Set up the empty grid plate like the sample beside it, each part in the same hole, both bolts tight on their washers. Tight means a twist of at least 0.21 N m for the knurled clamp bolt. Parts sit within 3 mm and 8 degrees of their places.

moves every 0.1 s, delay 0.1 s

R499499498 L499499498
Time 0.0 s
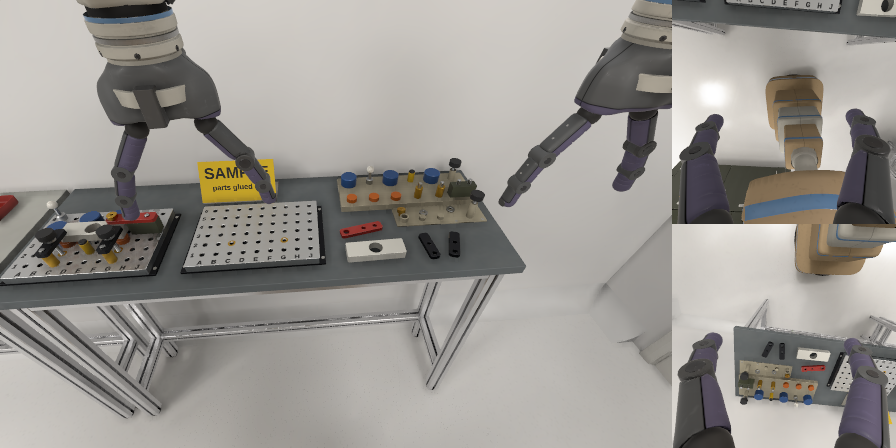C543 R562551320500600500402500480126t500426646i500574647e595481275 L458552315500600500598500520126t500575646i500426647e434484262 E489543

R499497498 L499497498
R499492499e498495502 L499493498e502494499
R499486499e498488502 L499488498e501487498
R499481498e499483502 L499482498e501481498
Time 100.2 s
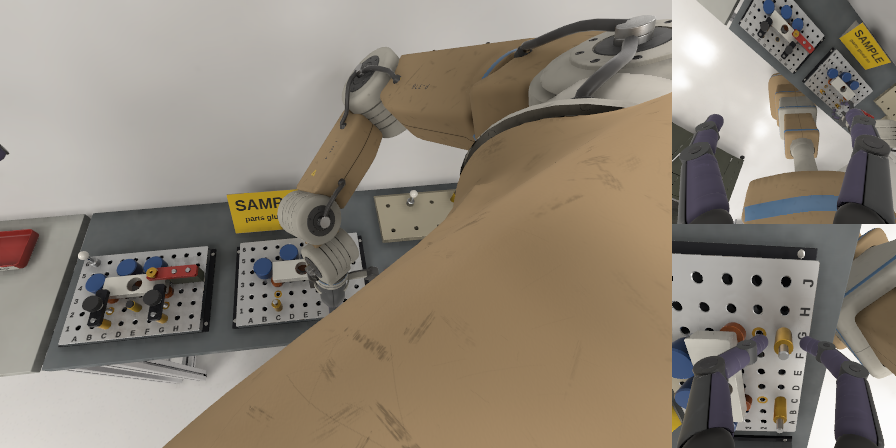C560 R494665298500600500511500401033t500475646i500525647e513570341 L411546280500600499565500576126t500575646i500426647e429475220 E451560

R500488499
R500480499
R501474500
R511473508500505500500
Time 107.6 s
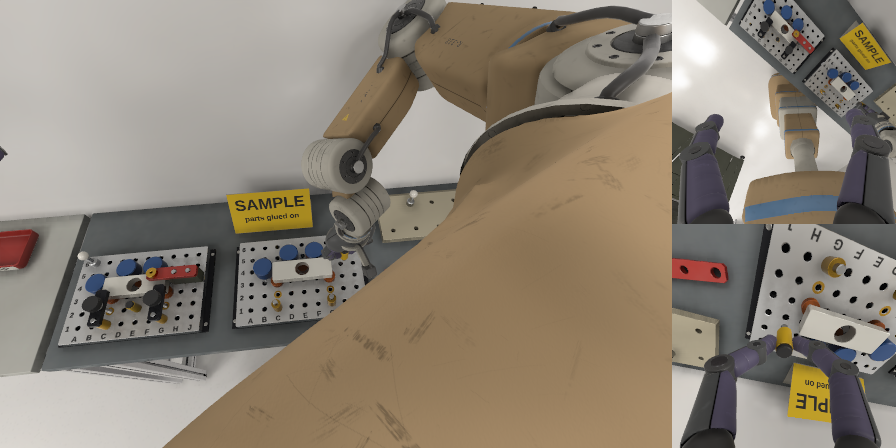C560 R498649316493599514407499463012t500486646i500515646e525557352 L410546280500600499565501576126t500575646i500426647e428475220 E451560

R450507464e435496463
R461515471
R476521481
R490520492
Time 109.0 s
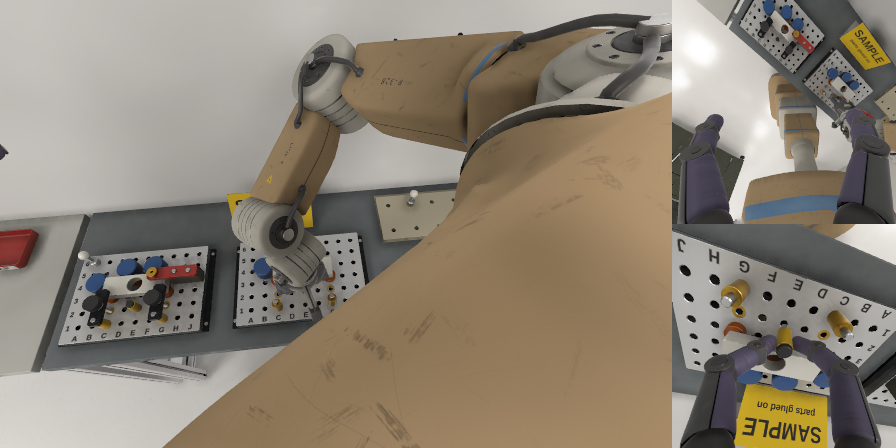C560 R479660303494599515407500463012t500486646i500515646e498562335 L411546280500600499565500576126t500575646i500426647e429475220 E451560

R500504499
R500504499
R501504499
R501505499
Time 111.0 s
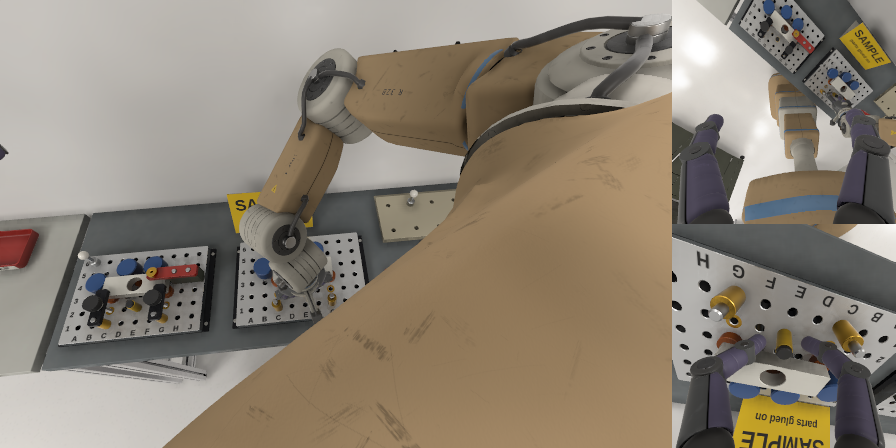C560 R479665303494599515407500463038t500472646i500527646e499566334 L411546280500600499565500576126t500575646i500426647e429475220 E451560

hold
R500496499
R500492499
R500485500
R501479500
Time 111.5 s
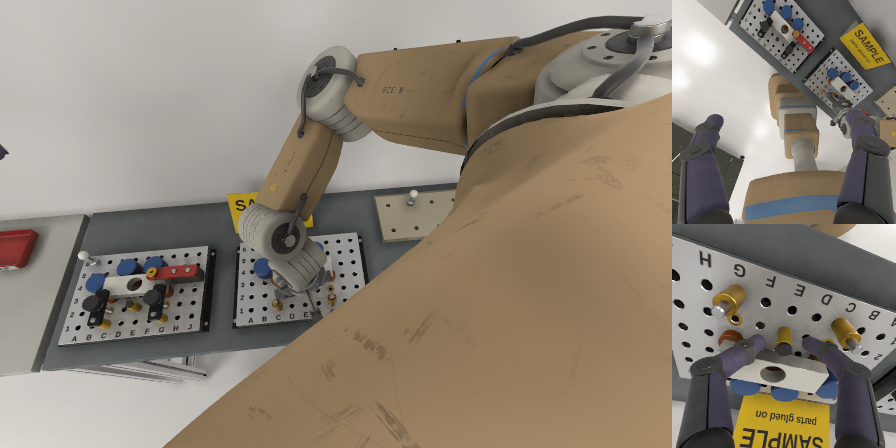C560 R479663303494599515407500463038t500472646i500527646e499565334 L411546280500600499565500576126t500575646i500426647e429475220 E451560

R511476503500497500500
R525477508500492499500
R542482515499489499500e528485527
R553489519499487499500e543487533
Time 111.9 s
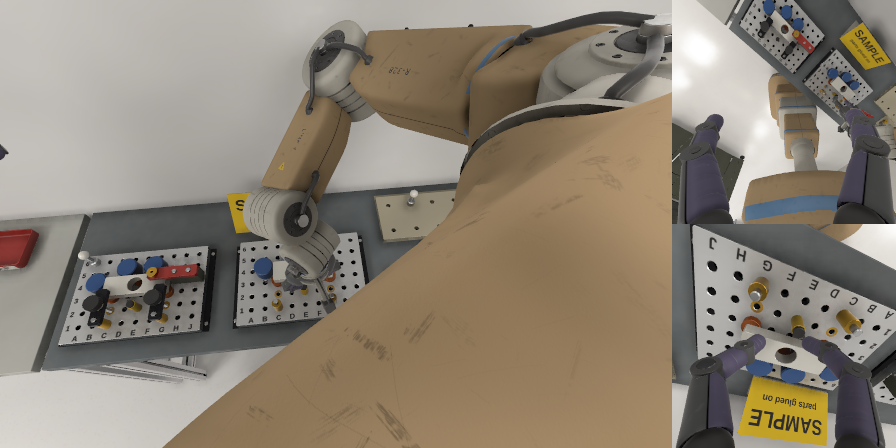C560 R485654305493599514410500457038t500472646i500527646e501560339 L411546280500600500565500576126t500575646i500426647e429475220 E451560

R559494521498486499500e562491532
R560496521498485498500e584496530
R560497521498484498500e602494522
R559497521498483499500e612487507
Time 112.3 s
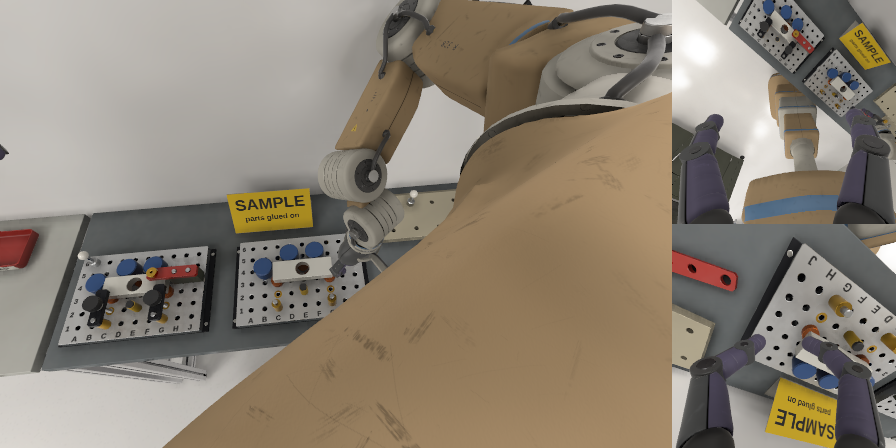C560 R509652314493599510420500440038t500472646i500527646e525557352 L411546280500600500565500576126t500575646i500426647e429475220 E451560

R559496521499483499500e609477493
R560496522499481499500
R559496522499481499500
R558496522499481499500
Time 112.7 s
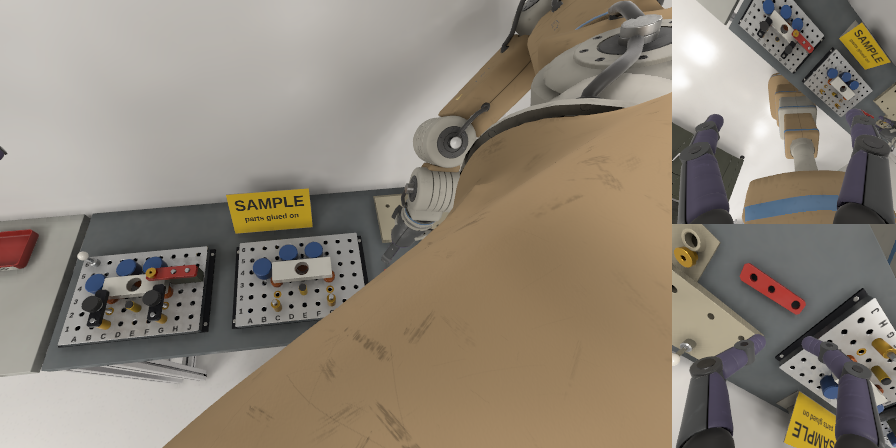C560 R532652323493600506437500422038t500472646i500527646e567549351 L410546280500600500565500576126t500575646i500426647e428475220 E451560

R559496522499480498500
R560496522499480498500
R560496522499481498500
R559496521499482498500
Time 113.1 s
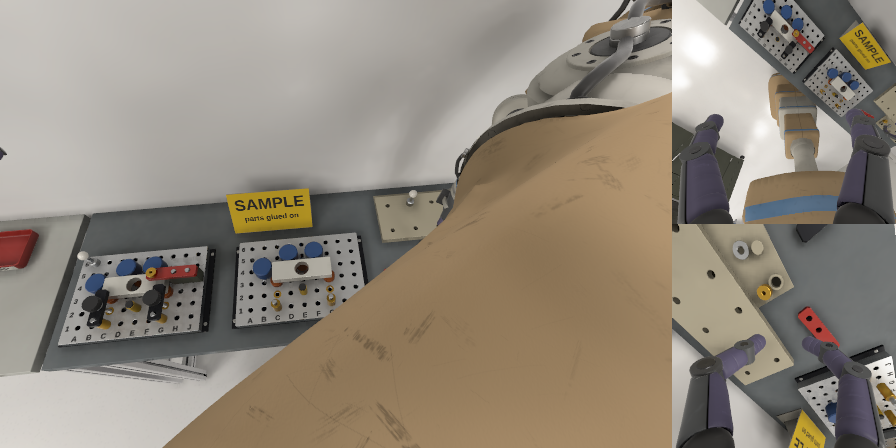C560 R556651333494600503460500408038t500472646i500527646e590535339 L410546280500600499565500576126t500575646i500426647e428475220 E451560

R559497521499482498500
R560497521500482498500
R559496522500483498500
R558496521500485498500
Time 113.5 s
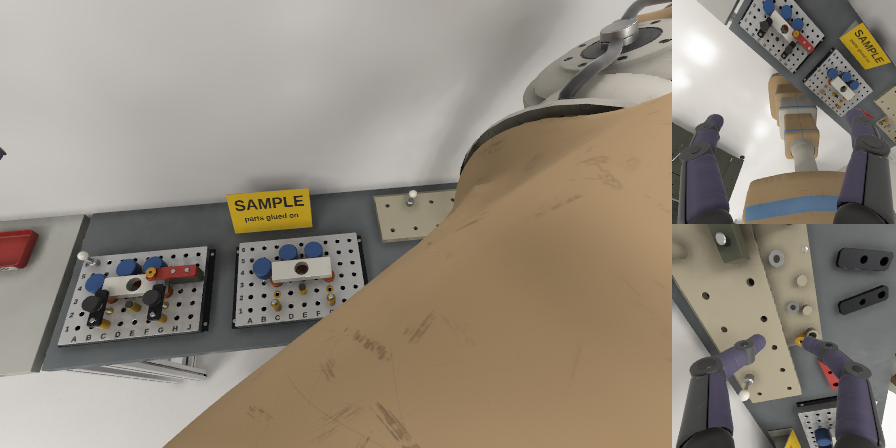C560 R580650343496600500484500401038t500472646i500527646e597527332 L410546280500600499565500576126t500575646i500426647e427475220 E451560

R556499520500486498500
R553502518501487498500
R540506515501488498500
R525510509501490498500
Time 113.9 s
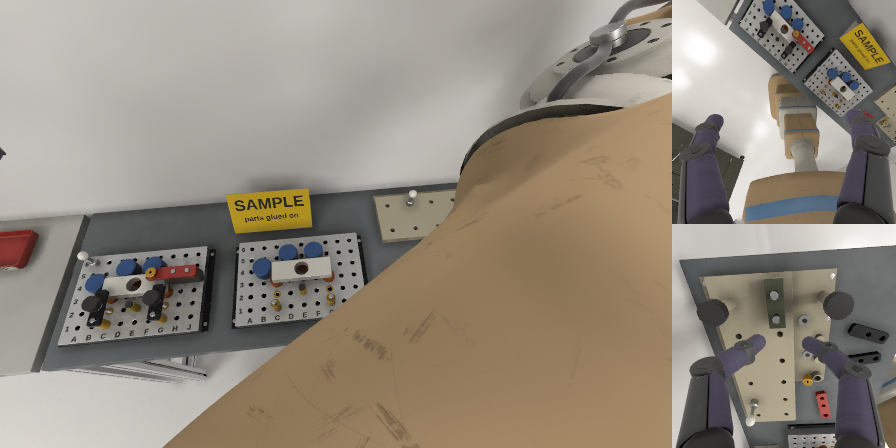C560 R602651351499600500504500400038t500472646i500527646e597526332 L410546280500600500565500576126t500575646i500426647e427475220 E451560

R511512504501493499500
R504510500
hold
R500501498
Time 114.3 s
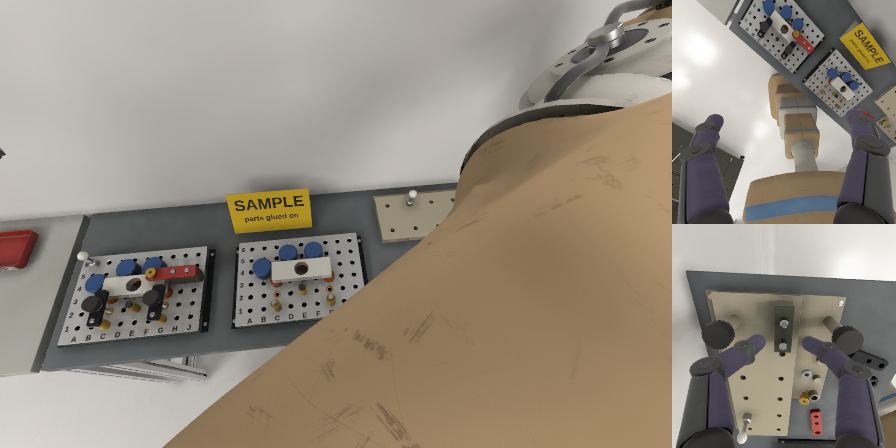C560 R606655353499600500512500401038t500472646i500527646e594531335 L410546280500600499565500576126t500575646i500426647e427475220 E451560

hold
hold
R500506499
R499514499
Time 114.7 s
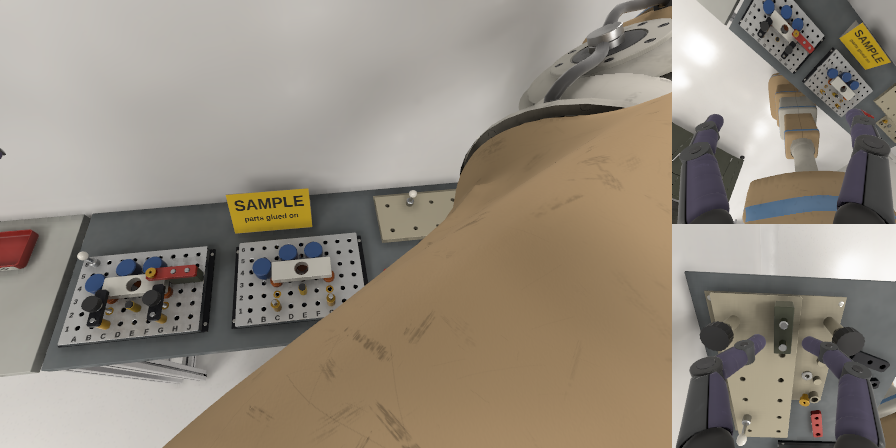C560 R607656353500600500512500401038t500472646i500527646e593532336 L410546280500600499565500576126t500575646i500426647e427475220 E451560

R499517499
R499514498
R500509498
R500505498
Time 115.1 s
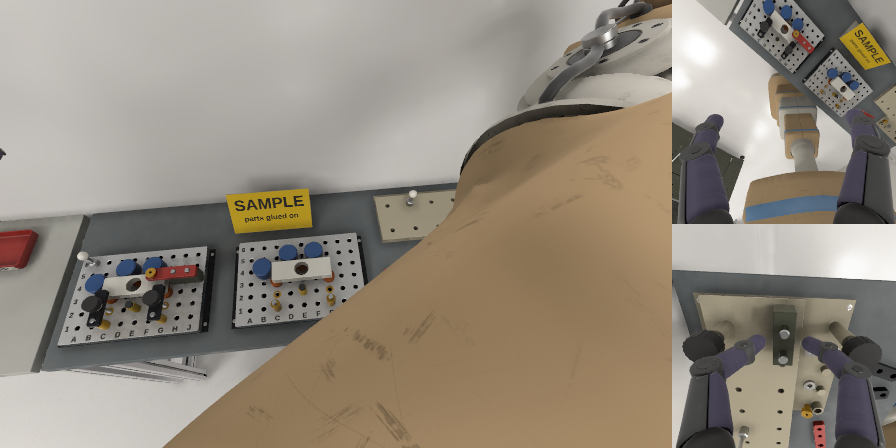C560 R606663353500600500512500401038t500472646i500527646e589539340 L410546280500600499565500576126t500575646i500426647e427475220 E451560

R500501499
hold
hold
Rt500505500i500495500
hold
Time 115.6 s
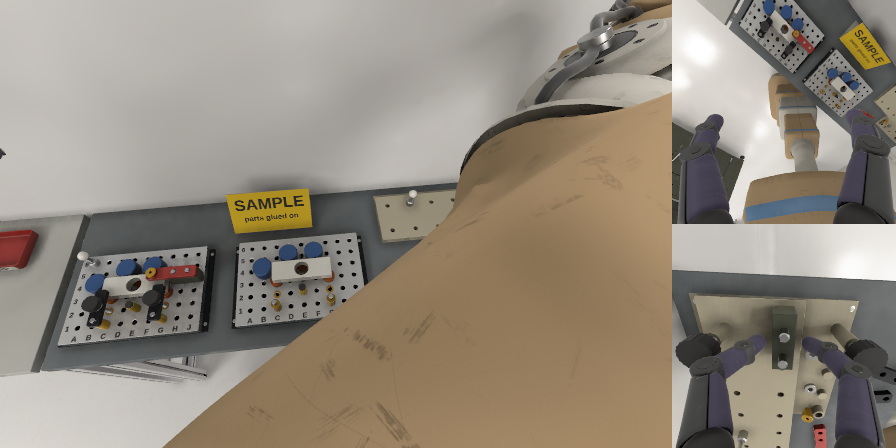C560 R606664353500600500512500401038t500472646i500527646e587541341 L410546280500600499565500576126t500575646i500426647e427475220 E451560

Rt500505500
R500498498t500505500i500495500
Rt500505500i500495500
Rt500505500
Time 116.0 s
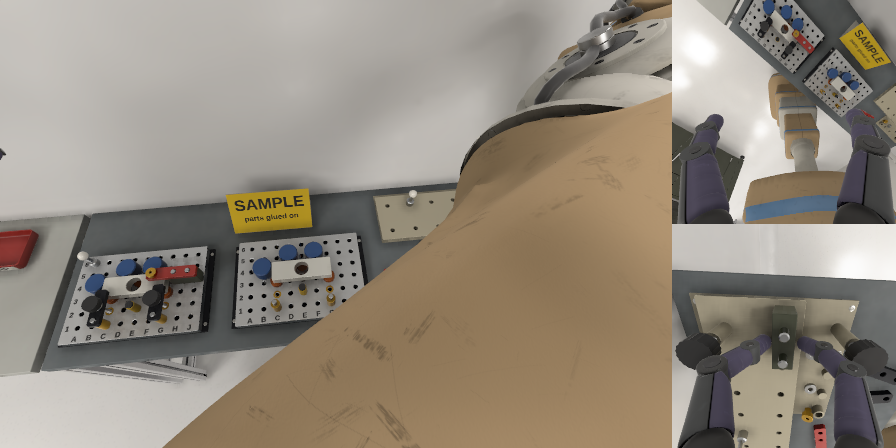C560 R606664353500600500512500401025t500479646i500521646e587541341 L410546280500600499565500576126t500575646i500426647e427475220 E451560

Rt500499500i500495500
Rt500501500i500499500
Rt500505498i500494498
Rt500511496i500488495
Rt500512496i500485494
R500495499t500511496
R500490499t500511496i500485494
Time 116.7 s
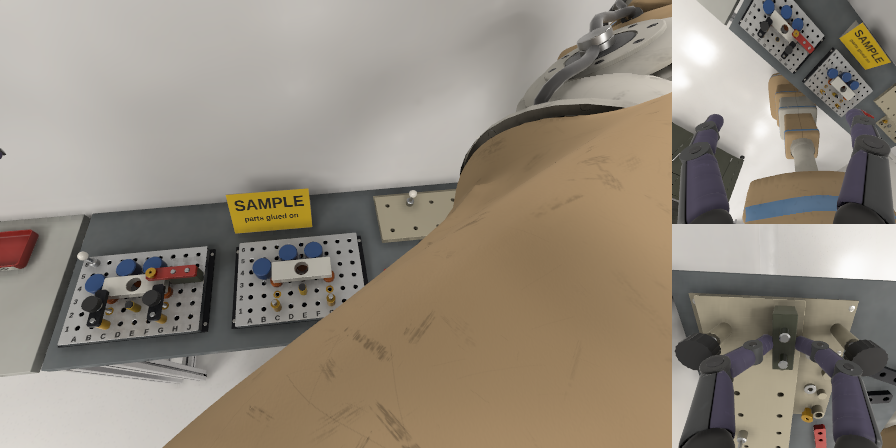C560 R606664353500600500512500401019t500482646i500517646e587541341 L410546280500600499565500576126t500575646i500426647e427475220 E451560

R500484498
R497479497
R484475494e513474489 Le502501502
R468474490
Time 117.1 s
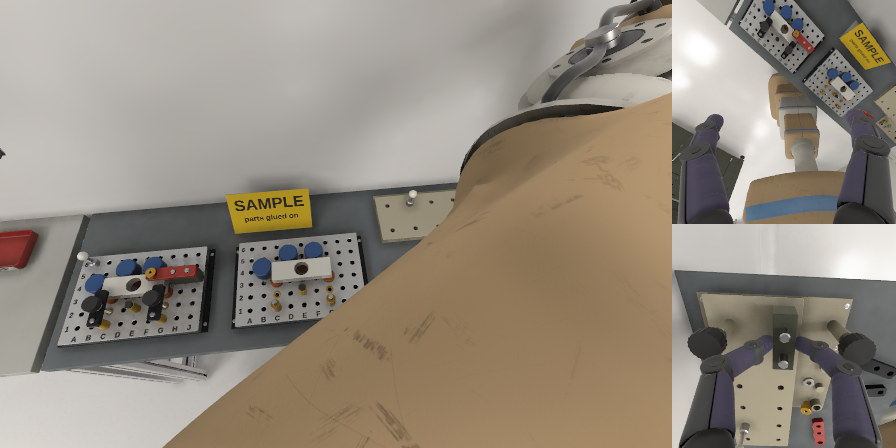C560 R606659353500600500512500401019t500482646i500518646e591535338 L410546279500600499565500576126t500575646i500426647e427475220 E451560

R453480485
R440487482
R434492479499500500500
R435494479
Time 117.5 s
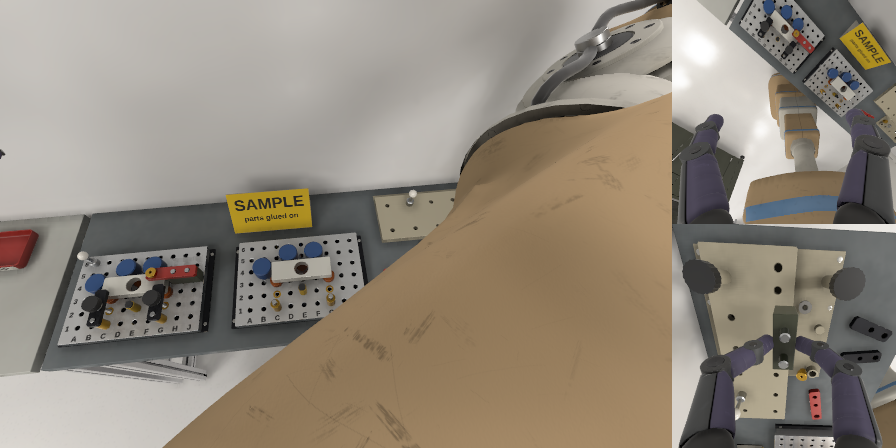C560 R588652348500600501512501401019t500482646i500518646e594526334 L410546280500600499565500576126t500575646i500426647e427475220 E451560

R435495480
R435494480
R435494479
R435494479
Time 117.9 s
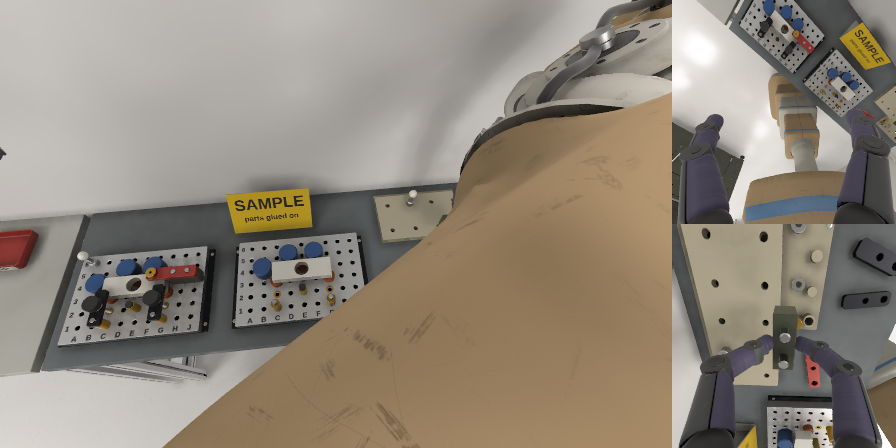C560 R562650339500600500512500401019t500482646i500518646e591531338 L410546280500600499565500576126t500575646i500426647e428475220 E451560

R433495479
R435495480e449534527
R434494479e437535525
R434494480e428530522
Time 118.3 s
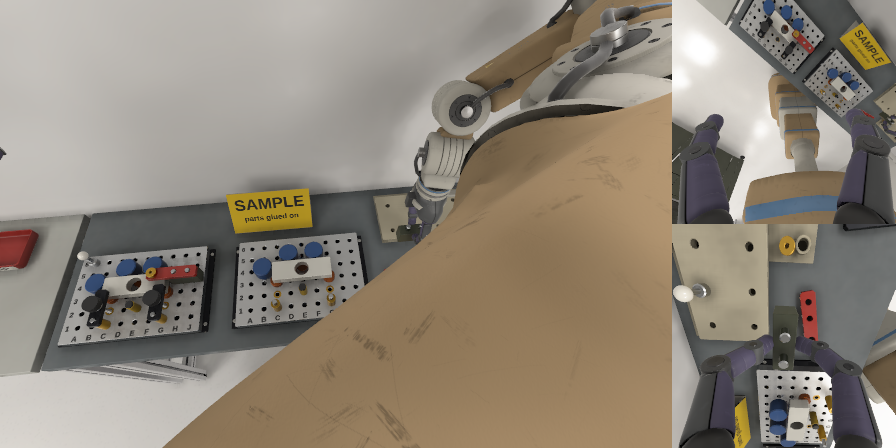C560 R536648331500600500512500401019t500482646i500518646e576545348 L410546280500600499565500576126t500575646i500426647e428475220 E451560

R437497479e424524515
R442500481
R456505484
R471511489
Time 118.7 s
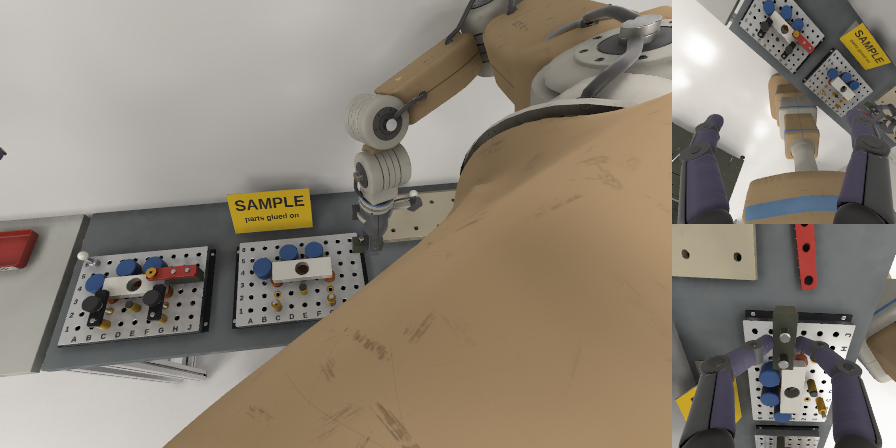C560 R510648324500600500512500401019t500482646i500518646e547555354 L410546280500600499565500576126t500575646i500426647e428475219 E451560

R487512494
R496509497
hold
R500499499501500500500
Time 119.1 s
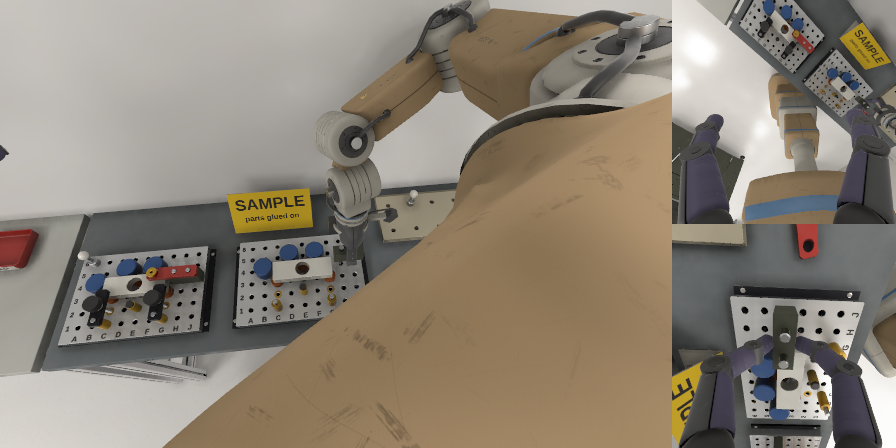C560 R503652321500600500511500401019t500482646i500518646e539560353 L411546280500600499565500576126t500575646i500426647e429475220 E451560

hold
hold
hold
R500500499
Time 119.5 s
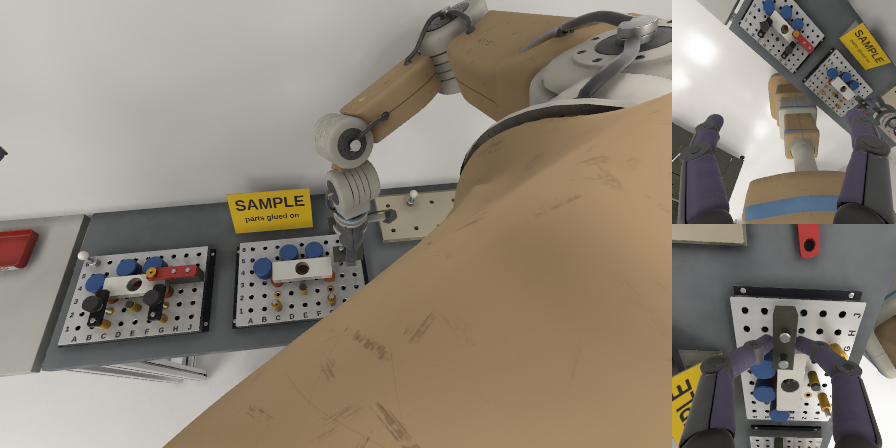C560 R503653321500600500511500401019t500482646i500518646e538560353 L411546280500600499565500576126t500575646i500426647e428475220 E451560

R500501499
R500503499
R500504499
R500504498
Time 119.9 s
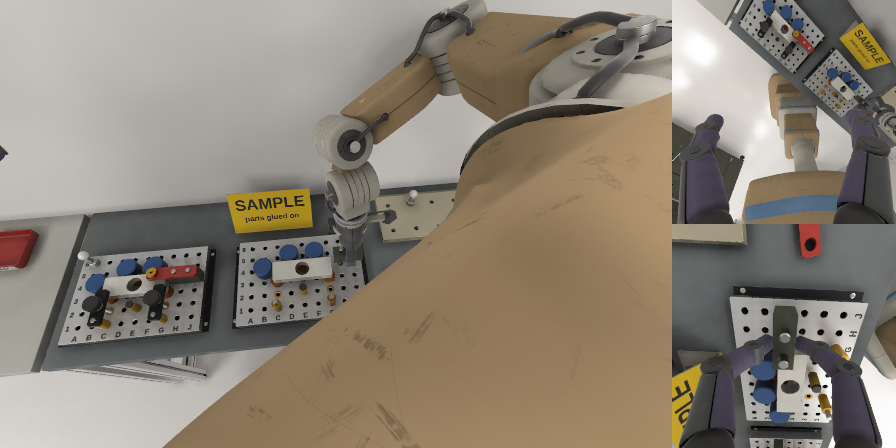C560 R503654321500600500511500401019t500482646i500518646e538560352 L411546280500600499565500576126t500575646i500426647e428475220 E451560

R500504498
R500504498
R500504499
R500504499
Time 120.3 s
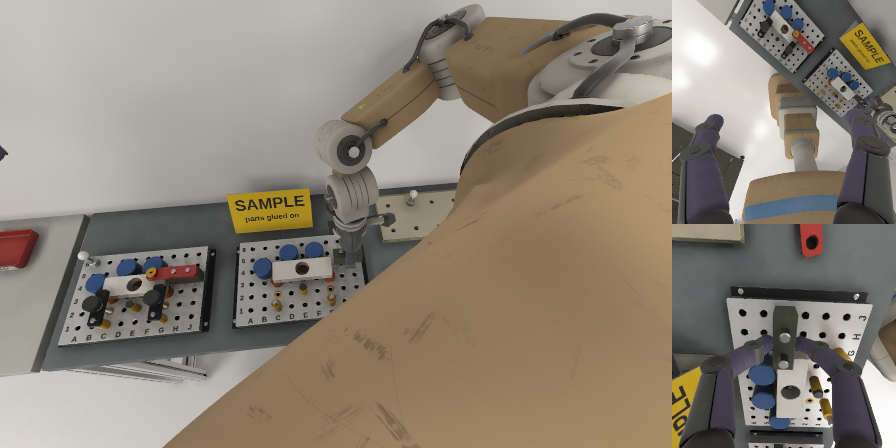C560 R503656321500600500511500401019t500482646i500518646e538562352 L411546280500600499565500576126t500575646i500426647e428475220 E451560

R501504498
R501504498
R500504498
R500504499
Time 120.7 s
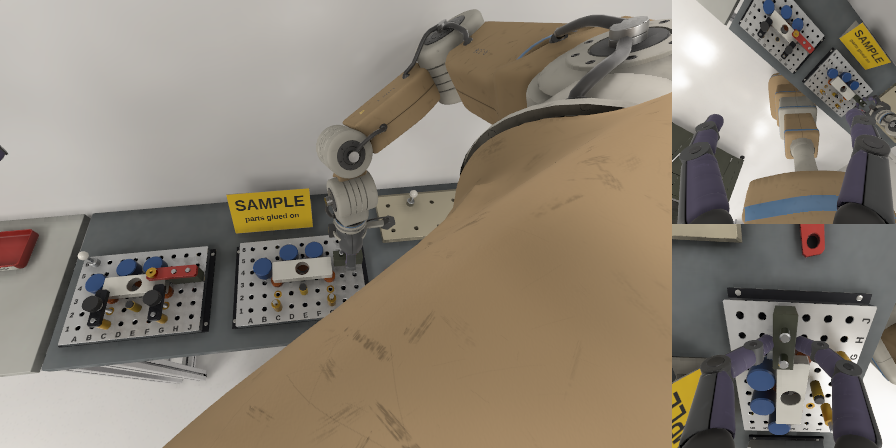C560 R503659321500600500511500401019t500482646i500518646e538563351 L411546280500600499565500576126t500575646i500426647e428475220 E451560

R500504499
R500504499
R500504499
R500502499
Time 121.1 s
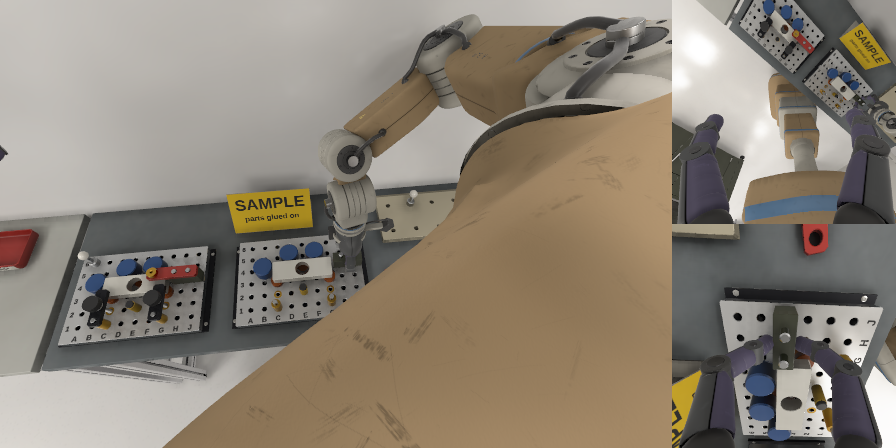C560 R503661321500600500511500401019t500482646i500518646e538564351 L411546280500600499565500576126t500575646i500426647e428475220 E451560

R500500499
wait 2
Rt500507497i500489496
Rt500502499i500497499
Rt500499500i500501500
Rt500497500i500503500
Rt500495500i500505500
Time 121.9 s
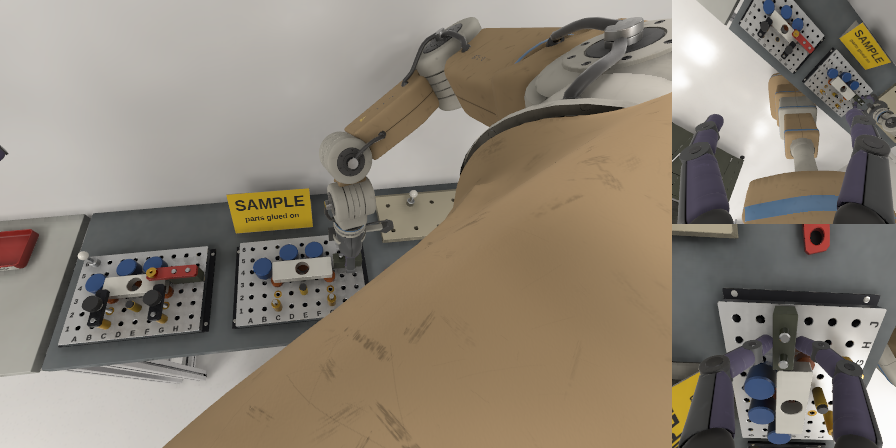C560 R503662321500600500511500401022t500481646i500519646e539565350 L411546280500600499565500576126t500575646i500426647e428475220 E451560

Rt500492500i500508500
Rt500494500i500506500
hold
R500498498
